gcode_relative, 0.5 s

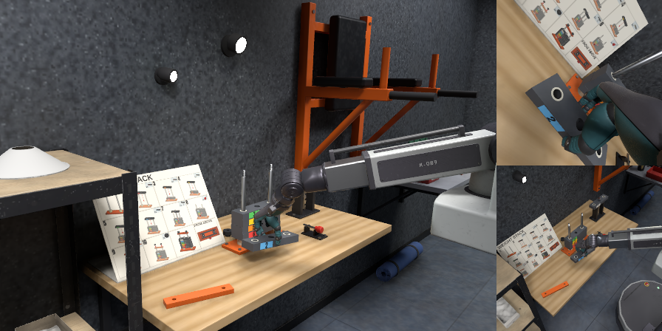R 568 367 72, -4 -17 -98, 99 16 -6, 49, tips 16 9 123, 23 74 123, 6 71 123, -8 28 65, -17 31 56. Base. Camera -374 1196 586, 77 -60 -21, -61 -79 2

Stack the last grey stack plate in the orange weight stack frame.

G91 G1 X21.2 Y-20.8 Z55.6 A-2.2 B5.7 C-3.3 S33.7
